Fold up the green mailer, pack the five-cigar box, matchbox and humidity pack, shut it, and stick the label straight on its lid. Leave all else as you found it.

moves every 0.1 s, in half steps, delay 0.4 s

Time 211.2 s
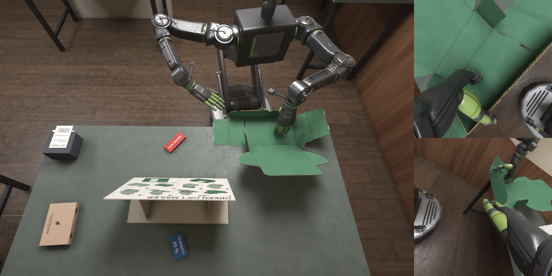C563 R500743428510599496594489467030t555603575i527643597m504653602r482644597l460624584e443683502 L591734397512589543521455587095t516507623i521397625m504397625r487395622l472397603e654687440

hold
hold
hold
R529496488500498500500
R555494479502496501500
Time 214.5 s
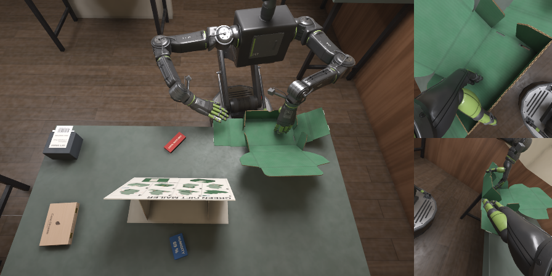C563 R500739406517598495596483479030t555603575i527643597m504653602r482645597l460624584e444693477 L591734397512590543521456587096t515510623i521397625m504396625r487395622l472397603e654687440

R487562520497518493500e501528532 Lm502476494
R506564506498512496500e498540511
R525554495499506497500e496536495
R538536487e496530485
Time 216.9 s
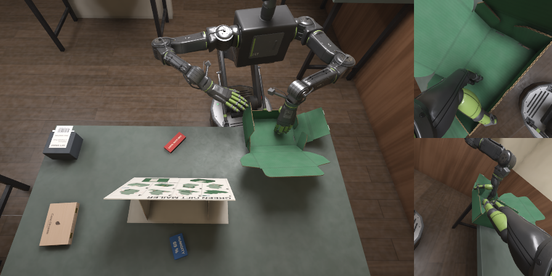C563 R527720409521598494594478473031t555603575i527643597m504656599r482645597l460624584e445693473 L591734397512590542521456587096t516508623i521397625m504395625r487395622l472397603e655687440

R407530513497518493500
R410540512497518493500m501499501e485484598
R416538518498518496500m501499502e495486590 Lm501479495
R418530525498518499500m500499501
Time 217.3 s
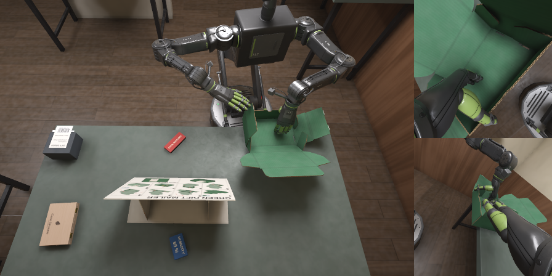C563 R525721409522597493593477471031t555603575i527643597m504655599r482645597l460624584e445694471 L591734397511590542521456587096t516509623i521397625m504395625r487395622l472397603e655687440

R420516538503518502500
R423498543506516506500
R452494528504510505500
Lm502480495
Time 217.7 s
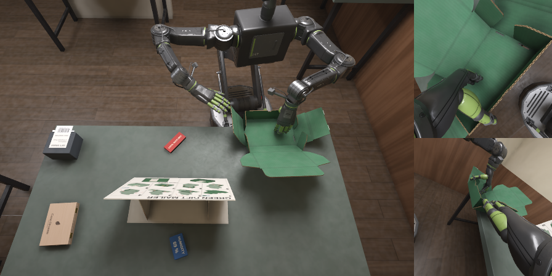C563 R505728413525596488587472459030t555603575i527643597m505654601r482645597l460624584e442690493 L591734397511590542521456587096t515509623i521397625m504395625r487395622l472397603e655687440

hold
hold
Lm501480496
hold
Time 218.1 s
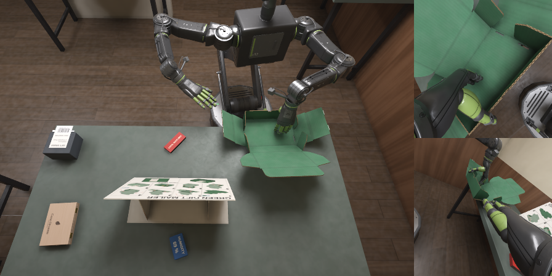C563 R491729421521597487583475450030t555603575i527643597m505653602r482645597l460624584e443686508 L591734397511590542521456587096t515508623i521397625m504395625r487395622l472397603e654687440

R503500495
R504500493 Lm501481496
R504500493
hold
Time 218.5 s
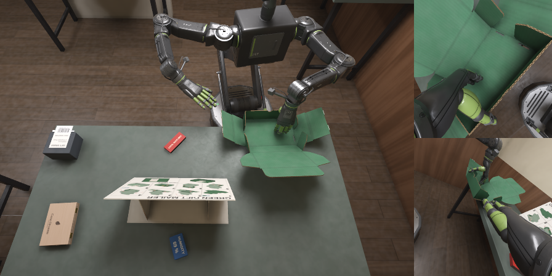C563 R491729420521597488583475450030t555603575i527643597m505653602r482645597l460624584e443686508 L591734397511590542521456587096t515509623i521397625m504395625r487395622l472397603e654687440

hold
Rt501500500
Rt514492503i499498502m499499501
Rt529464517i497494506m499495504r501498502 Lm501482496
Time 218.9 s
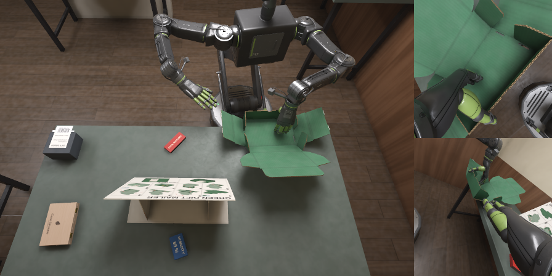C563 R492729420521597488583475450030t555603575i527643597m505653602r482645597l460624584e443686508 L591734397512590543521456587096t515508623i521397625m504395625r487395622l472397603e654687440

Rt522430532i496490508m499490505r503497502l503500500
Rt488404537i496489507m500484504r504490506l506500500
Rt444400519i497493504m500486501r504491504l508501499 Lm501482497
Rt440429501m500492500l506501499
Rt458461490m500495500r501495501
Rt481484491
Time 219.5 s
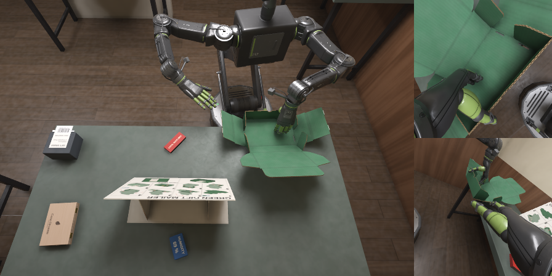C563 R492729420521597488583475450057t582570592i524637603m504647606r483643599l461624584e443686508 L591734397511590543521456587096t515508623i521397625m504395625r487395622l472397603e654687440

Rt492494494r500498501 Lm501482496
Rt496498497
R503500488503502499500t499501499i500499500r500499501
R514496450517510492500i500499501m500499501r500499501l500500501 Lm502483496
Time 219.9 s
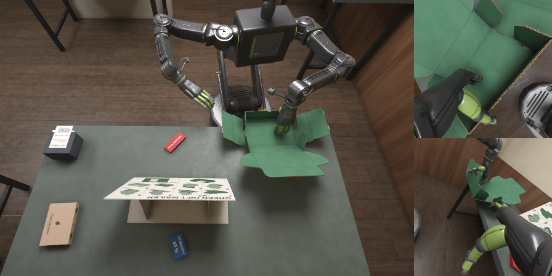C563 R492729420521597488583475450096t523469612i521630607m504633608r487633604l468625583e443686508 L591734397511590542521456587096t515508623i521397625m504395625r487395622l472397603e654687440

R526492407531520482500t500501500m500499500r500499501l500499501
R532492387539526478500t500503503i500498502m500498501r500499501
R533490385539528478500t500500501i500499500m500499500r500498501l500499501
R534490388539528478500t500505504i500497502m500498501r500499501l500501499
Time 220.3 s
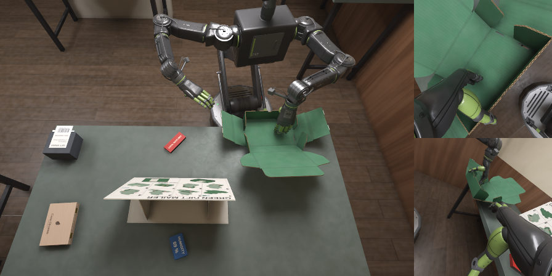C563 R492729419521597488583476450096t515464607i521630607m504631608r487631605l469625583e443686507 L591734397511590542521456587096t515508623i521397625m504395625r487395622l472397603e654687440

R534490388539526478500t500501501m500498502r500498502l500501499
R532490387539526478500t500506504i500497502m500499501 Lm501483497
R532490387538528480500t500500501i500499502m500498503l500500501e551518387
R531492389538528480500t500505503i500498501m500499500e560508396
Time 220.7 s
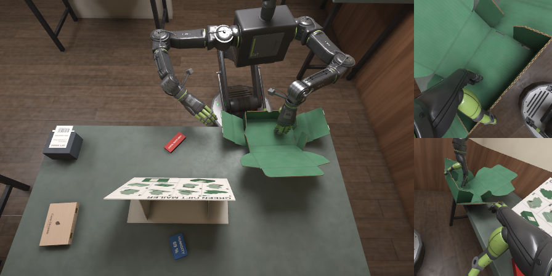C563 R499727398536593509569480430096t515466608i521628608m504629609r487629606l470622587e443692481 L591734397512590543521456587096t515508623i521397625m504396625r487395622l472397603e654687440

R532494391536526478500t500498500i500500501m500498502r500499501l500499501
R534502398532526478500t500503502i500498501m500499501
R538510410525522481500t500497498i500502499m500501500
R548530446509514487500i500501500m500501500
